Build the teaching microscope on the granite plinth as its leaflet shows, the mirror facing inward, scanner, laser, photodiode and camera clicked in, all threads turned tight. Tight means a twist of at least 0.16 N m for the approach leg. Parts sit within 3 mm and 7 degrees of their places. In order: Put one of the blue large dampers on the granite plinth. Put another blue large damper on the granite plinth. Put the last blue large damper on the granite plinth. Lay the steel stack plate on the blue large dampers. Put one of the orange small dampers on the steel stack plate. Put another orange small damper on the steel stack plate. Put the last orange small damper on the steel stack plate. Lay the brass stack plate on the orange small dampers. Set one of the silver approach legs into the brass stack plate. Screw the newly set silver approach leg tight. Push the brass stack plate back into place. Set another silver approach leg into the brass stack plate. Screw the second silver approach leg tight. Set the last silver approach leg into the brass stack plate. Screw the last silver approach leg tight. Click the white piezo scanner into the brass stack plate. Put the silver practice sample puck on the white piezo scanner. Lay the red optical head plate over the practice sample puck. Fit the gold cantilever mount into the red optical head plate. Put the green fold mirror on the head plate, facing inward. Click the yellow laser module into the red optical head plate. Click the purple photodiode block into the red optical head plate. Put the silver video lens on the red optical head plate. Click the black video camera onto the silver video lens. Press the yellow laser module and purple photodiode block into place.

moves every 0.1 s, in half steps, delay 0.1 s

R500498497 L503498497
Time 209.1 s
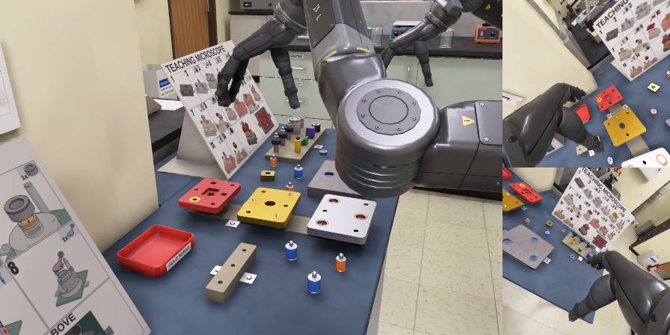C523 R587558508500600500407500537096t515488623i521606624m504606625r487607622l472604602e679541519 L501548431500600500593500463096t515512623i521394624m504394625r487393622l472396602e530539354

R501498496
R499498492497500500500 L500498497
R498498485492500503500 L500498497
R493498475486500504500
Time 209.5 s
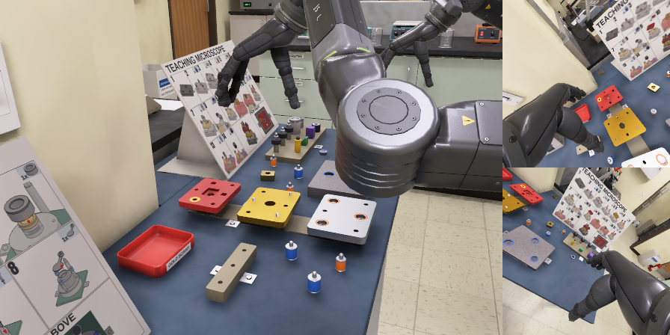C523 R586559507500600498407501537096t515488623i521606624m504606625r487607622l472604602e679541519 L501548431500600500593500463096t515512623i521394624m504394625r487393622l472396602e530539354

R489498467480500504500
R489498458473500506500
R487496448467502508500
R485492441462504507500
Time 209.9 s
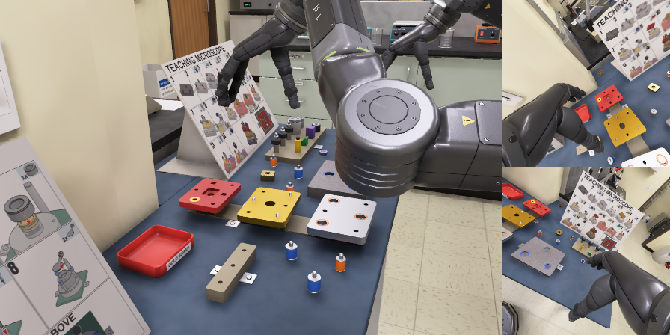C523 R584559500496598482407503537096t515488623i521606624m504606625r487607622l472604602e679540519 L501548431500600500593500463096t515512623i521394624m504394625r487393622l472396602e530539354

R483488435455504506500
R484484430449506506500
R485476426442508505500
R485466423434510503500e499506502
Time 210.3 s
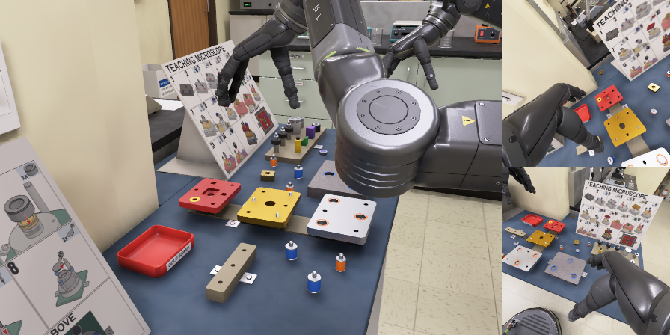C523 R580556485491586450408513538096t515488623i521606624m504606625r487607622l472604602e679538519 L501548431500600500593500463096t515512623i521394624m504394625r487393622l472396602e530539354

R485456426428514498500e496504502 Le502502504
R484446430422518495500e499502502
R483434437417520491500e499502502 Le503498500
R481428449411522486500e502500501
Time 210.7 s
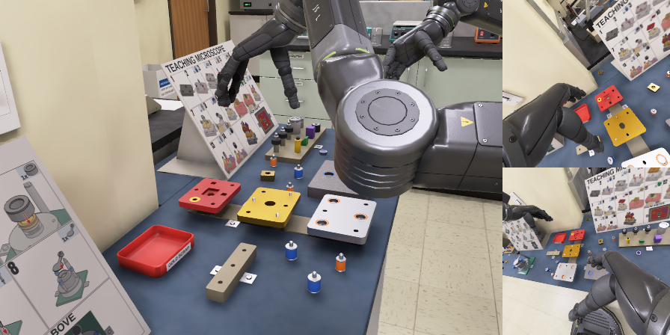C523 R577545468485549414413535535096t515488623i521606624m504606625r487607622l472604602e679538519 L501548431500600500593500463096t515512623i521394624m504394625r487393622l472396602e530539354

R476422463405524484500e500502500 Le500502500
R470420482401528477500e500502500 Le500502500
R466420502397530471500e500500500 Le500504503
R463424524393530468500e503498500 Le499502502
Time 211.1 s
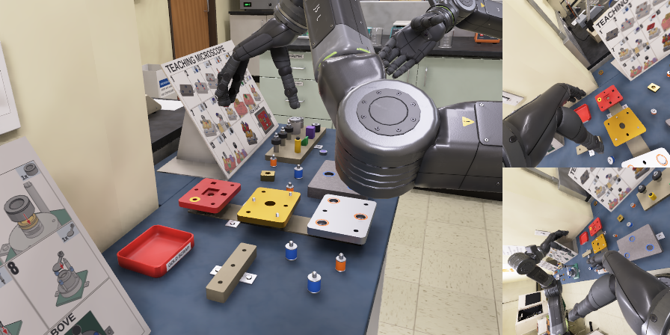C523 R571526462469486406426566514096t515488623i521606624m504606625r487607622l472604602e679537519 L501548431500600500593500463096t515512623i521394624m504394625r487393622l472396602e530539354

R461436545390530465500e504498498 Le499500502
R459450565387532462500e507498498 Le503500503
R460468579387534459500e510492498
R463488588387534459500e508502497 Le500494497
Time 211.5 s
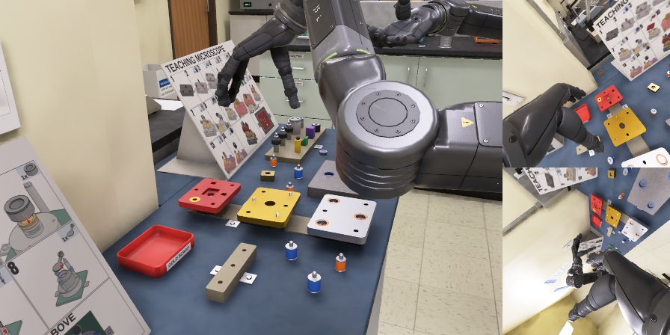C523 R561512475440437450446577468096t515488623i521606624m504606625r487607622l472604602e679536519 L501548431500600500593500463096t515512623i521394624m504394625r487393622l472396602e531540354

R467504593382534458500e504506498
R468522594379532456500
R476542580390528459500
R483550565398526462500
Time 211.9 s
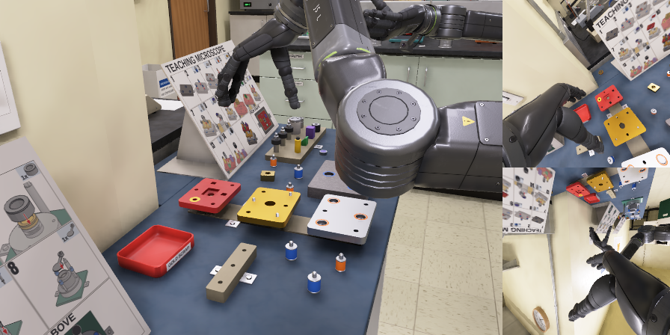C523 R553516497417447519453547425096t515488623i521606624m504606625r487607622l472604602e680536518 L501548431500600500593500463096t515512623i521394624m504394625r487393622l472396602e530539354

R489558549403524463500
R494564532407524464500
R498564517414522462500
R503562505419520461500e483514507
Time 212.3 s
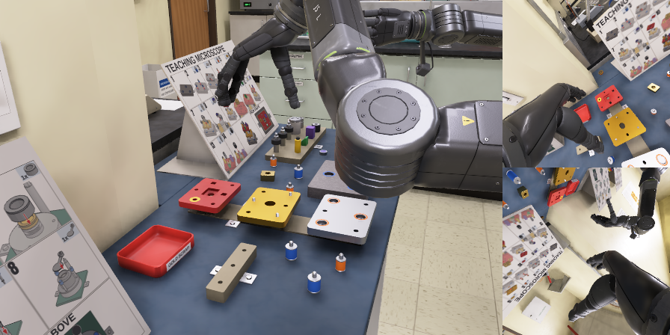C523 R550531509416500555445502416096t515488623i521606624m504606625r487607622l472604602e679538519 L501548431500600500593500463096t515512623i521394624m504394625r487393622l472396602e530539354

R505562497424518460500e482504505 Le500496497
R511558491426518457500e476502509
R515554486425520453500e472502508 Le499502502
R517542483436518455500e472498510
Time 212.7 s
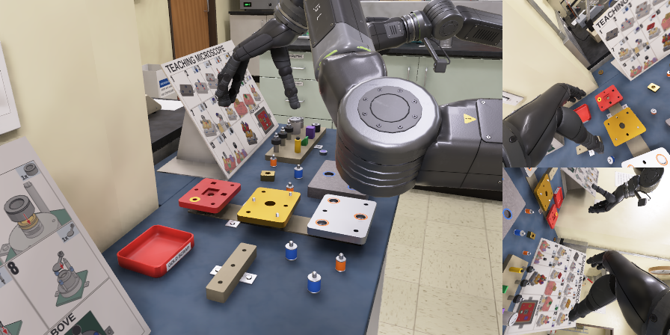C523 R553547508432554550431478431096t515488623i521606624m504606625r487607622l472604602e675540520 L501548431500600500593500463096t515512623i521394624m504394625r487393622l472396602e530538353

R520526486449516461500e475494507
R523516486458514463500e478492507
R523508483464512466500e476492506
R523502483468510470500e479490506
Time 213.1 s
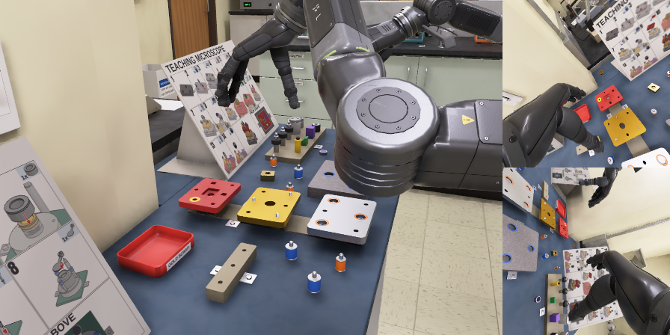C523 R558554505458585531418478448096t515488623i521606624m504606625r487607622l472604602e669539522 L501548431500600500593500463096t515512623i521394624m504394625r487393622l472396602e530539354

R524498481473508471500e480488504
R524494481475508470500e482486505
R524492481478506473500e486486504
R523490483483506477500e489486504
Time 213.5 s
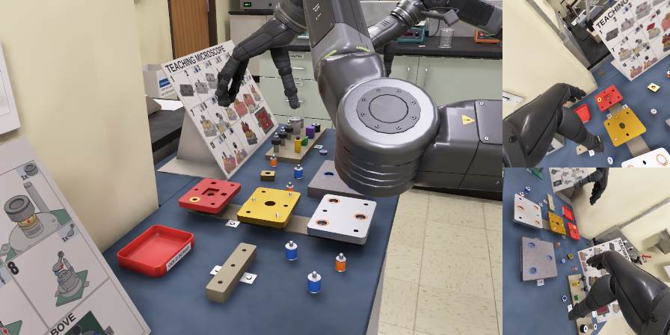C523 R563554501480597514411488457096t515488623i521606624m504606625r487607622l472604602e665536522 L501548431500600500593500463096t515512623i521394624m504394625r487393622l472396602e530539354

R523490483484504478500e487490502
R520488483486502483500e490492502
R517490486489502485500e493492502
R515490489494502489500e494492500
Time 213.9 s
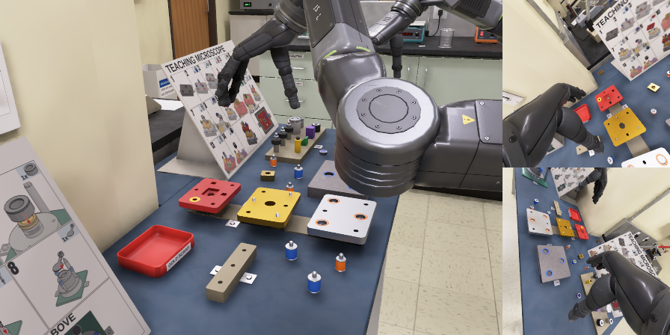C523 R568553498494600503408496460096t515488623i521606624m504606625r487607622l472604602e663534522 L501548431500600500593500463096t515512623i521394624m504394625r487393622l472396602e530539354

R512492492495502490500e497492500 Le500502500
hold
R504494495
R501496496
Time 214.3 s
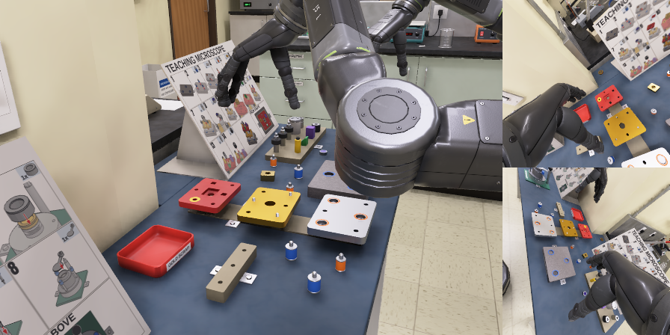C523 R571552497500600500408500461096t515488623i521606624m504606625r487607622l472604602e662532522 L501548431500600500593500463096t515512623i521394624m504394625r487393622l472396602e530539353

R501496496500500500500
R500498497
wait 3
R502496494
hold
hold
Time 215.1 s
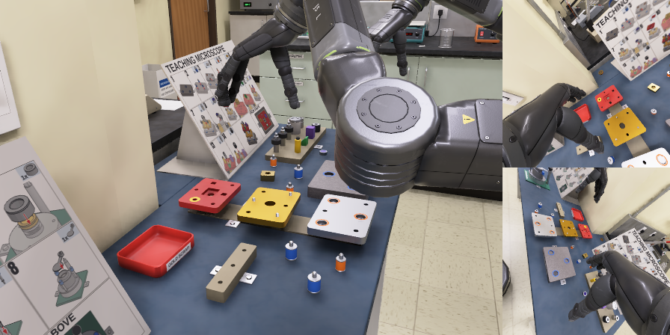C523 R571552496500600500408500461096t515488623i521606624m504606625r487607622l472604602e662532522 L501548431500600500593500463096t515512623i521394624m504394625r487393622l472396602e530539353

hold
B501497500
B503488499
B506476499
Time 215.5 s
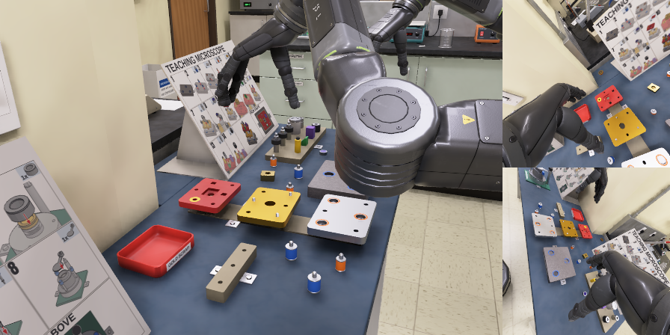C523 R571551496500600500408500461096t515488623i521606624m504606625r487607622l472604602e662532523 L501548432500600500593500463096t515512623i521394624m504394625r487393622l472396602e530539354

B509464498
B511454498
R503500508 B512449498
B513447498
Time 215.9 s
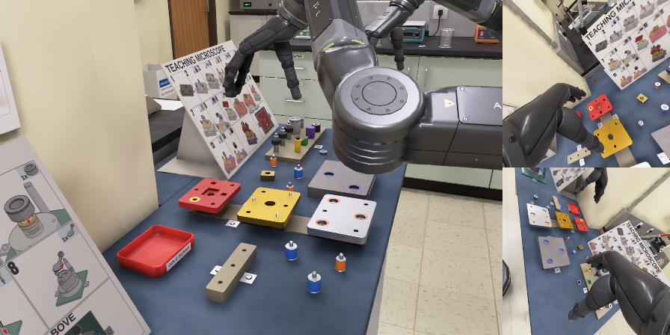C523 R574551514500600500408500462096t515488623i521606624m504606625r487607622l472604602e665532537 L504548450500600500593500462096t515512623i521394624m504394625r487393622l472396602e532538369

B512450497
B511455497
B509463498
B506475499
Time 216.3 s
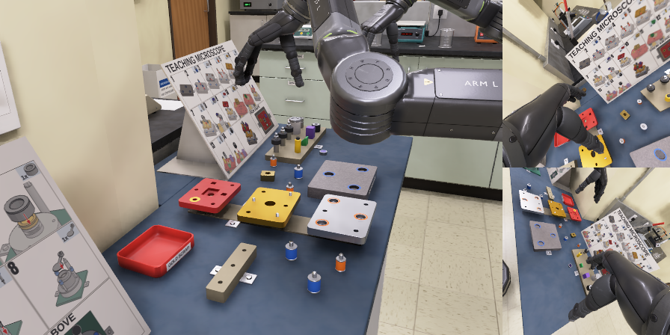C523 R578551536500600500407500462096t515488623i521606624m504606625r487607622l472604602e669532559 L507548473500600499592500461096t515512623i521394624m504394625r487393622l472396602e535539392

B503487500
hold
hold
hold
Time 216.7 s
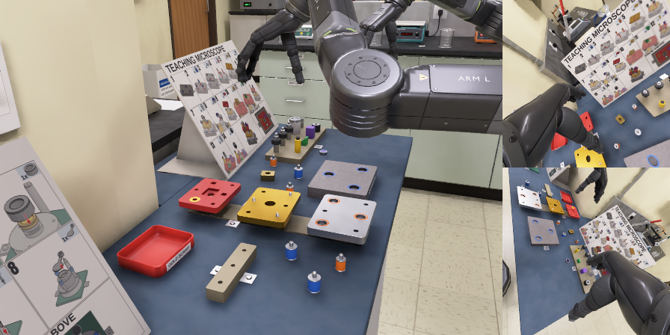C523 R579551541500600500407500462096t515488623i521606624m504606625r487607622l472604602e670532566 L508548477500600500592500461096t515512623i521394624m504394625r487393622l472396602e536539398

hold
hold
hold
hold
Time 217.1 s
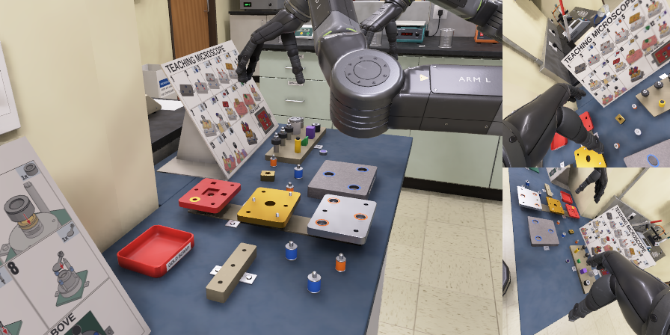C523 R579551541500600500407500462096t515488623i521606624m504606625r487607622l472604602e670532566 L508548478500600500592500461096t515512623i521394624m504394625r487393622l472396602e537539399

hold
R501496496 L501498496
Lr500504501
Li501500500m501500500r500524499l501512505
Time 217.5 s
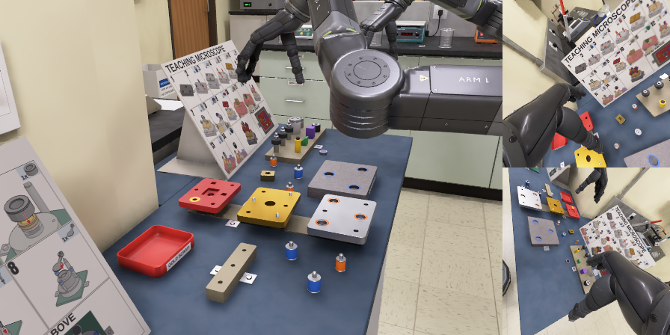C523 R579551541500600500407500462096t515488623i521606624m504606625r487607622l472604602e670532566 L508548477500600500592500461096t515512623i521394624m504394625r487393622l472396602e537539399

Li502500500m502500500r501558481l504543504
Lr502561455l507563481
Li502500500r503540449l506552456
Ll503524456
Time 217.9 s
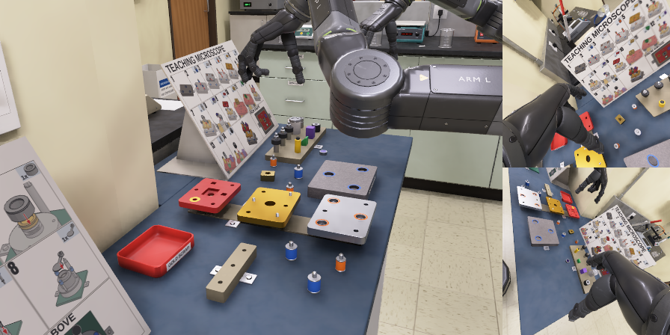C523 R579551541500600500407500462096t515488623i521606624m504606625r487607622l472604602e670532566 L508548477500600500592500461096t515512623i523395624m506394625r489456592l477450598e537539399

Ll501503476
Ll500498493
L501500493t500497501i500507501m500504500r500500496l500499496
L501508480500502500500t500491501i500512501m500509500
